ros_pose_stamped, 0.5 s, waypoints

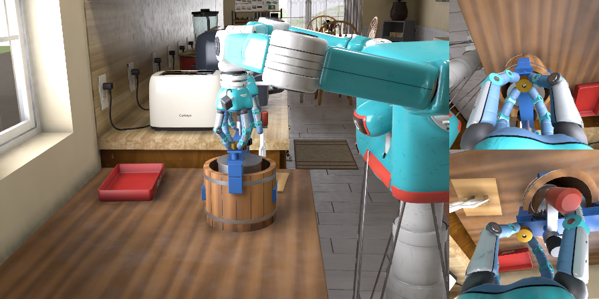R 427 -117 220, 0 0 -100, 86 51 0, 23, tips 0 -18 122, 78 0 121, 0 18 123, -82 0 119. L 449 49 219, 1 0 -100, 83 56 1, 23, tips 0 18 123, 19 0 123, 0 -18 123, -17 0 123. Base. Camera 455 1204 534, 1 -96 -28, -100 -1 -3
right_pose: {position: {x: 0.4275, y: -0.1166, z: 0.2197}, orientation: {x: -0.493, y: -0.870, z: 0.002, w: 0.000}}
right_gripper: {position: 0.0226}
right_thumb: {thumb_x: 0.0000, thumb_y: -0.0180, thumb_z: 0.1225}
right_index: {index_x: 0.0784, index_y: 0.0000, index_z: 0.1207}
right_middle: {middle_x: 0.0000, middle_y: 0.0180, middle_z: 0.1226}
right_ring: {ring_x: -0.0817, ring_y: 0.0000, ring_z: 0.1189}
left_pose: {position: {x: 0.4485, y: 0.0494, z: 0.2193}, orientation: {x: 0.470, y: 0.883, z: 0.003, w: 0.002}}
left_gripper: {position: 0.0232}
left_thumb: {thumb_x: 0.0000, thumb_y: 0.0185, thumb_z: 0.1225}
left_index: {index_x: 0.0190, index_y: 0.0000, index_z: 0.1227}
left_middle: {middle_x: 0.0000, middle_y: -0.0181, middle_z: 0.1230}
left_ring: {ring_x: -0.0173, ring_y: 0.0000, ring_z: 0.1227}
base: {forward: 0.0000, left: 0.0000, turn_left: 0.000}

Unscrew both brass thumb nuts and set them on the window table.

right_pose: {position: {x: 0.4270, y: -0.1164, z: 0.2199}, orientation: {x: -0.836, y: -0.549, z: 0.002, w: -0.002}}
right_gripper: {position: 0.0267}
right_thumb: {thumb_x: 0.0000, thumb_y: -0.0200, thumb_z: 0.1225}
right_index: {index_x: 0.0794, index_y: 0.0000, index_z: 0.1201}
right_middle: {middle_x: 0.0000, middle_y: 0.0192, middle_z: 0.1223}
right_ring: {ring_x: -0.0831, ring_y: 0.0000, ring_z: 0.1178}
left_pose: {position: {x: 0.4487, y: 0.0493, z: 0.2188}, orientation: {x: 0.820, y: 0.572, z: 0.001, w: 0.001}}
left_gripper: {position: 0.0300}
left_thumb: {thumb_x: 0.0000, thumb_y: 0.0221, thumb_z: 0.1224}
left_index: {index_x: 0.0220, index_y: 0.0000, index_z: 0.1217}
left_middle: {middle_x: 0.0000, middle_y: -0.0215, middle_z: 0.1226}
left_ring: {ring_x: -0.0215, ring_y: 0.0000, ring_z: 0.1221}
